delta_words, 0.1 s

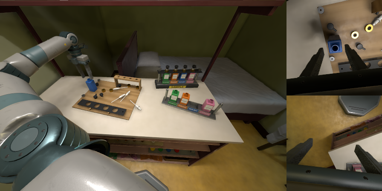R 450 295 78, 0 100 0, -83 0 56, 128. L -431 410 628, 0 100 0, 96 0 -28, 64. Base. Head 34 44. Camera 553, 0 70 72, 100 0 0

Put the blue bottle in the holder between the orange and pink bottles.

R right 0 tipaway 0 L right 1 down 13 near 1 B500500500
